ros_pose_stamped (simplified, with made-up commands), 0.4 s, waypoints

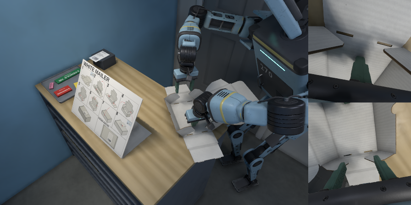R 513 -124 110, 1 2 -100, 100 0 1, 66. L 513 36 17, 1 -25 -97, 100 -1 1, 0. Base. Camera 863 635 836, -17 -69 -71, -97 26 -2
right_pose: {position: {x: 0.5129, y: -0.1236, z: 0.1100}, orientation: {x: -0.707, y: -0.707, z: -0.013, w: 0.004}}
right_gripper: {position: 0.0659}
left_pose: {position: {x: 0.5131, y: 0.0360, z: 0.0168}, orientation: {x: 0.705, y: 0.698, z: -0.085, w: 0.091}}
left_gripper: {position: 0.0000}
base: {forward: 0.0000, left: 0.0000, turn_left: 0.000}

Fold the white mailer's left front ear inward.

right_pose: {position: {x: 0.4959, y: -0.1346, z: 0.1110}, orientation: {x: -0.707, y: -0.707, z: -0.009, w: -0.013}}
right_gripper: {position: 0.1075}
left_pose: {position: {x: 0.5123, y: 0.0360, z: 0.0112}, orientation: {x: 0.705, y: 0.698, z: -0.086, w: 0.089}}
base: {forward: 0.0000, left: 0.0001, turn_left: 0.000}
